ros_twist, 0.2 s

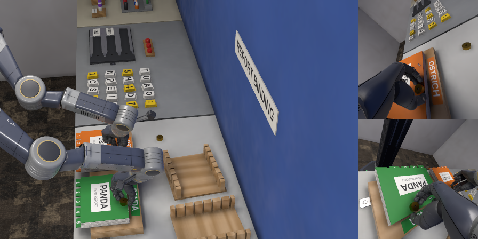R 515 -180 930, 0 0 -100, -65 76 0, 28, tips 15 25 124, 23 68 125, 6 69 126, -10 41 66, -22 39 59. L 514 78 929, 0 0 -100, 35 -94 0, 29, tips 16 -25 124, 24 -69 125, 6 -69 125, -10 -40 66, -22 -40 58. Base. Camera 520 -1451 2135, 11 81 -58, 99 -14 0

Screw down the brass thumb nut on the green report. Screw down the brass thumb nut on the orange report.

right_twist: {linear: {x: -0.005, y: -0.001, z: 0.002}, angular: {x: 0.00, y: 0.00, z: 0.00}}
right_gripper: {position: 0.028}
right_thumb: {thumb_x: 0.000, thumb_y: 0.000, thumb_z: 0.000}
right_index: {index_x: 0.000, index_y: 0.000, index_z: 0.000}
right_middle: {middle_x: 0.000, middle_y: 0.000, middle_z: 0.000}
right_ring: {ring_x: 0.000, ring_y: 0.000, ring_z: 0.000}
right_little: {little_x: 0.000, little_y: 0.000, little_z: 0.000}
left_twist: {linear: {x: -0.005, y: -0.001, z: 0.003}, angular: {x: 0.00, y: 0.00, z: 0.00}}
left_gripper: {position: 0.029}
left_thumb: {thumb_x: -0.005, thumb_y: -0.001, thumb_z: 0.005}
left_index: {index_x: 0.000, index_y: 0.001, index_z: 0.005}
left_middle: {middle_x: 0.000, middle_y: 0.000, middle_z: 0.000}
left_ring: {ring_x: 0.000, ring_y: 0.000, ring_z: 0.000}
left_little: {little_x: 0.000, little_y: 0.000, little_z: 0.000}
cmd_vel: {linear: {x: 0.000, y: 0.000}, angular: {z: 0.00}}
